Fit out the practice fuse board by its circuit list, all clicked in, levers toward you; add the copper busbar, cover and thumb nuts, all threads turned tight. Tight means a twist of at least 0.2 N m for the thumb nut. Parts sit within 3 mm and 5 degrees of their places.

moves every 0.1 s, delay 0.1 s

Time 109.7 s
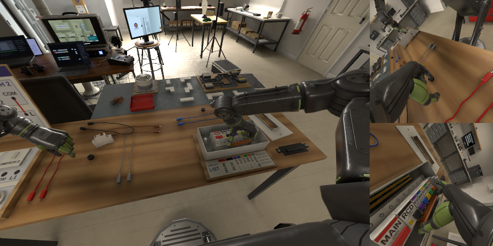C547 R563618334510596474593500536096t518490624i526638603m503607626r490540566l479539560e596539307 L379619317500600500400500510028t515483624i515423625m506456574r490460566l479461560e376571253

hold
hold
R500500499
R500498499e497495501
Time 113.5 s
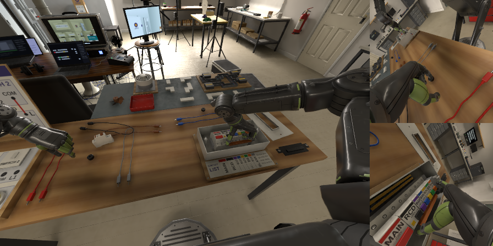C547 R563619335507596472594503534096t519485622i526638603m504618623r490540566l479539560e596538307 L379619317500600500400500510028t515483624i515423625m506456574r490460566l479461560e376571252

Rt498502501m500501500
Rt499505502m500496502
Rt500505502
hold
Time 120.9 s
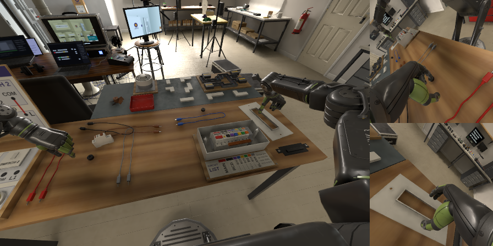C547 R616618388500600499594500535070t515504624i524590625m506590625r490540566l479539560e600548305 L379619317500600500400500510028t515483624i515423625m506456574r490460566l479461560e376571252

R508519501500500499500
R509527501t500505500i500495500m500495500
R507529501t500505500i500495500m500495500
R504525500t500505500i500495500m500495500
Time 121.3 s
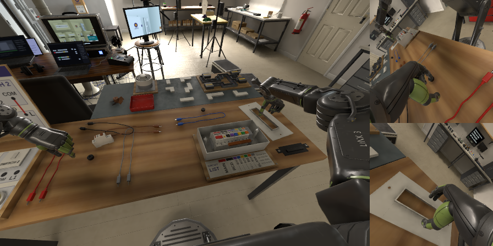C547 R618624389501600499594500535062t515508624i524585625m506585625r490540566l479539560e597553307 L379619317500600500400500509028t515483624i515423625m506456574r490460566l479461560e376571252

R502517499t500504500i500495500m500495500
R500508498501501499500t500504500i500495500m500495500
Rt500499500i500495500m500495500
R500503498499500500500m500495500
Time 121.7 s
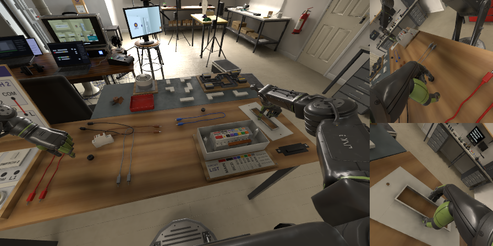C547 R620633389501600500594499534051t515513624i524579625m506579625r490540566l479539560e595558308 L379619317500600500400500510028t515483624i515423625m506456574r490460566l479461560e376571252

Rt500505500i500499500m500498500
Rt501517499i499497500m500496499r500501498l500501498
Rt502526496i499493499m500493498r500500497l501500497
Rt502525495i499490498m500491497l501500497
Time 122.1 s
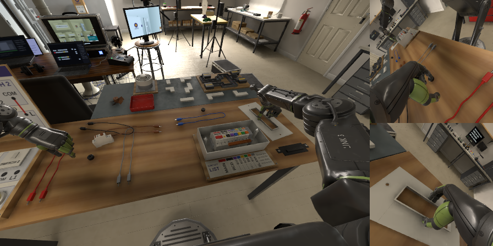C547 R620633389502600500594499534049t515513624i524577625m506577625r490540565l479539559e595558308 L379619317500600500400500510028t515483624i515423625m506456574r490460566l479461560e376571252

Rt502525495i499487498m500488497r500500497l501500497
Rm500487497r500500497
Rt501523495r500500497l500500498
R500501498t501524495r500500497l500500498 L503499500
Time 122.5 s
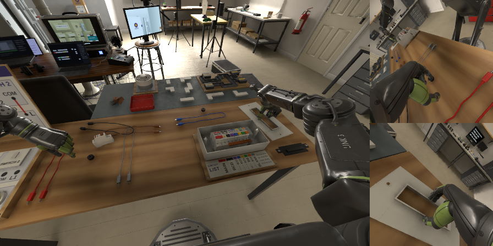C547 R620633390501600500594499534047t515515624i524577625m507577625r490540561l479539555e595558308 L379619317500600500400500510028t515483624i515423625m506456574r490460566l479461560e376571252

R500489498e501491500 L511499503
R501474498r500501497l500501498e506481497 L520499507
R501454498e512473494 L527499509500499500500
R497443496500498500500e514468490 L530500509
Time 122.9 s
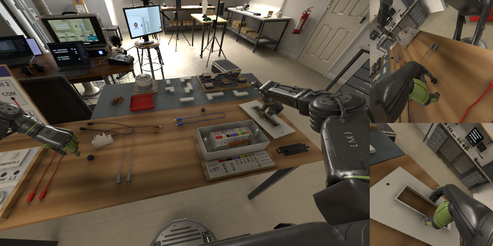C547 R620626389502600499594499534047t515515624i524577625m507577625r491540558l479540553e596554307 L384619319500600500400500509028t515483624i515423625m506456574r490460566l479461560e376572252

R487445489500491500500t502524495r499501499l500501499e522467482 L525500507
R475456480500483500500e531474472 L518500505500499500500
R464473471500476501500e535489468 L509499503
R455487467500471501500r500501499l500501499e532496467
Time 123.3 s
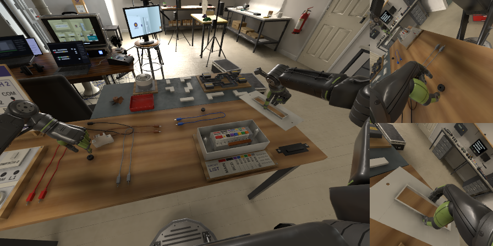C547 R612606383502600500587499550047t515515624i524577625m507577625r490541557l478541552e606541299 L394619322500600500400500508028t515483624i515423625m506456574r490460566l479461560e378574254

R451497464500468501500e527500469
R448499463500466501500e522501472
R448500462500467501500
R448499462500466501500
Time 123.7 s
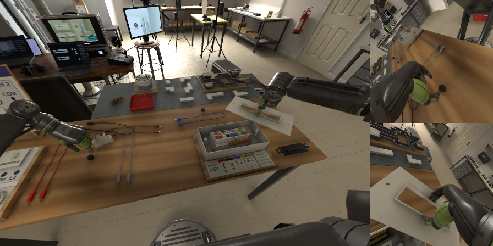C547 R591605369501600501554499584047t515515624i524577625m507577625r490542556l478542551e619540285 L394619323500600500400500508028t515483624i515423625m506456574r490460566l479461560e378574255

R448499462499466501500
R449499463499467501500
R452500465499469501500e505502492
R459501470500473501500e502499496
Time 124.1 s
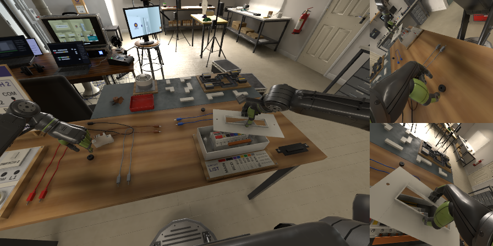C547 R569605353501600501508499600047t515515624i524577625m507577625r490542556l478542551e624543278 L394619323500600500400500508028t515483624i515423625m506456574r490460566l479461560e378574255

R469503478500479501500
R479505485499486501500
R490504491499493500500
R497502496
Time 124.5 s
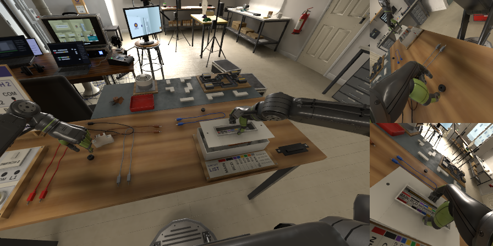C547 R557607345500600500481500598047t515515624i524577625m507577625r490542556l478542551e624543277 L394620323500600500400500508028t515483624i515423625m506456574r490460566l479461560e378574255

hold
R500499499500500501500
hold
hold
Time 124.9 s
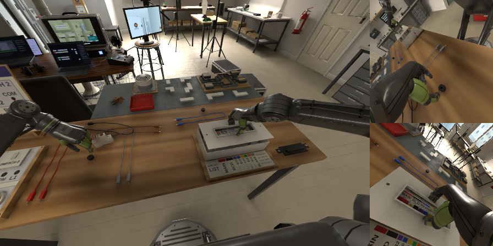C547 R557607344500600500480500598047t515515624i524577625m507577625r490542556l478542551e624543277 L394620323500600500400500508028t515483624i515423625m506456574r490460566l479461560e378574255

hold
hold
L499500498
hold
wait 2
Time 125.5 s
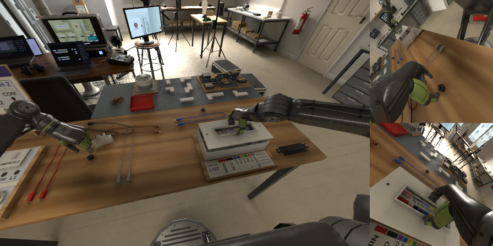C547 R557607344500600500480500598047t515515624i524577625m507577625r490542556l478542551e624543277 L394620323500600500400500508028t515483624i515423625m506456574r490460566l479461560e378574255

R500499499
R499501499501500499500
R499503499
R498505499
R499505499
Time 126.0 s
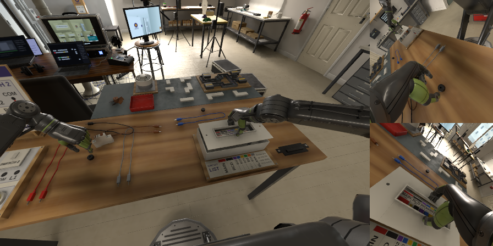C547 R557608344501600501480499598047t515515624i524577625m507577625r490542556l478542551e624543278 L394620323500600500400500508028t515483624i515423625m506456574r490460566l479461560e378574255

R500505499
R501504499
R500504499
R500504499
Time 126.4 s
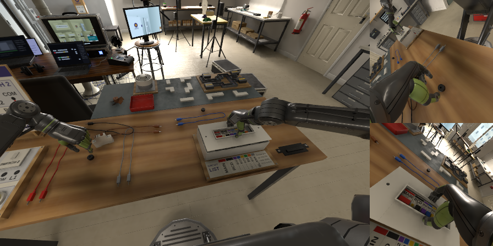C547 R557611344501600501480499598047t515515624i524577625m507577625r490542556l478542551e624544278 L394620323500600500400500508028t515483624i515423625m506456574r490460566l479461560e378574255

R500504499501500499500
R500504499
R500504499
R500504499
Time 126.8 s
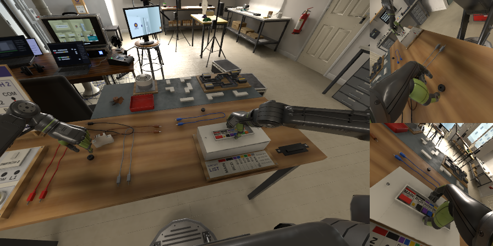C547 R556613344502600502480499598047t515515624i524577625m507577625r490542556l478542551e623545279 L394620323500600500400500508028t515483624i515423625m506456574r490460566l479461560e378574255

R500503499
hold
hold
Rt502518497i500491499m499491498r500501500 L500507499t500496500i500505500
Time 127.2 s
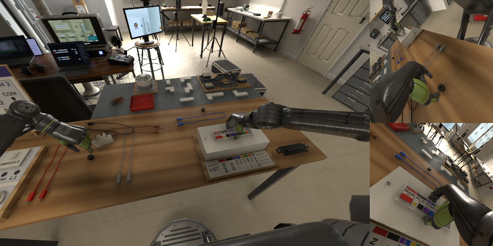C547 R556615344502600502480499598047t515515624i524577625m507577625r490542556l478542551e623545280 L394620323500600500400500508028t515483624i515423625m506456574r490460566l479461560e378574255

Rt500506500i500497500m500497500 L501517499501500500500
R501499499t500499500i500501500m500501500r500499500 L501524499t500496500
R501496499t500497500i500503500m500503500r500499500 L500526500t500496500i500504500
R501487499t500496500i500505500m500505500 L500522499t499496500i499504500
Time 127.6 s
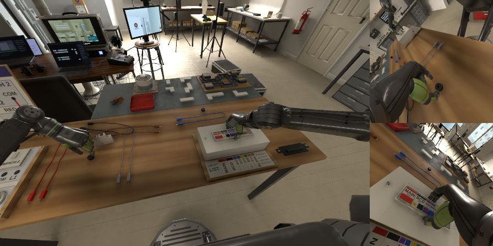C547 R556615344502600502480499598048t515514624i524577626m506578626r490543556l478542551e623545280 L394625323500600500400500508023t516480624i516427625m506456574r490460566l479461560e379576255

R503475501t500489500i500512500m500512500r500499504l500498504 L500515499t499496500i499504500
R513467505500501501500t500491500i500509500m500509500l500499503 L501506499t500496500i500505500
R525465511t500495500r500499507l501498506 L501501499t500496500i500505500
R538474518499501500500l500500503 Lt500496500i500505500
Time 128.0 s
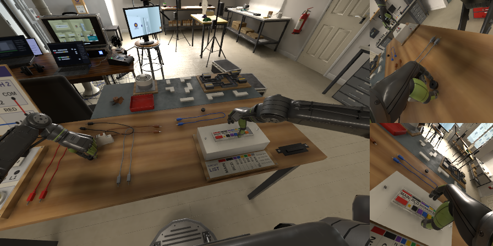C547 R559606345501600502481499598069t515505625i524588626m507588626r490541559l478540553e625544276 L394634323500600500400500508016t515475624i515432625m506456574r490460566l479461560e380579255

R547485523499502500500r500499503l500500503e506500486 Lt500496500i500505500
R551492525r500500502l500500502e506501487 L500499499t500499500i500501500
R551492525500502501500r500500502e504502491 Lt501492498i502509497m500500499r500500498l500500499
R551493524500502500500e501500497 Lt502483495i503517494m500500497r500500497l500500497
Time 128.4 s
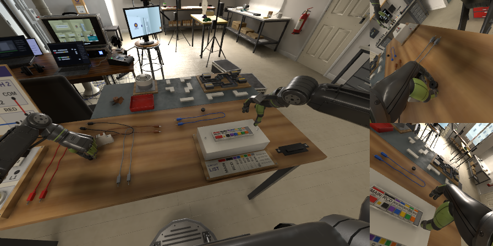C547 R577598355501600500483500599070t515504625i524589626m507589626r490540564l478540557e628544270 L394634323500600500400500508012t515473625i515435626m506456574r490460566l479461560e380579255

R550493524501502500500l500500501 Lt502477492i503522491
R543493521501502500500r500500501 Li503521492m500500497r500500497l501500497
R537494517 Lm500500497r500500497l501499497
R527495513l501499501 Lm500500497
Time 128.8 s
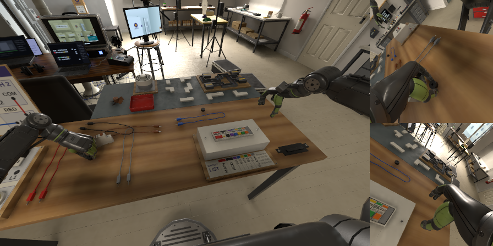C547 R598596365499600500486500599070t515504625i524589626m507589626r490540566l478540559e628544269 L394634323500600500400500508010t515471624i515437625m506456571r490460563l479461557e380579255

R518497508500501499500 Lm500500497r500500497l500500498
R509497504 Lm500500497l500500498
Lm500500497r500500497l500500498
hold
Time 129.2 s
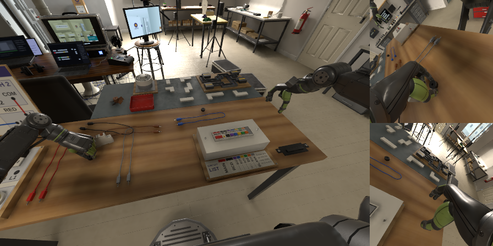C547 R607595369500600500487500599070t515504625i524589626m507589626r490540566l479539560e627543271 L394634323500600500400500508010t515471624i516437625m506456568r491460560l479461554e380579255

L500499499m500500497r499499498l500499498
hold
Rt500499500i499503500m499495498
Rt500494500i496508500m498477490 Lm500499498r500499499l500499499
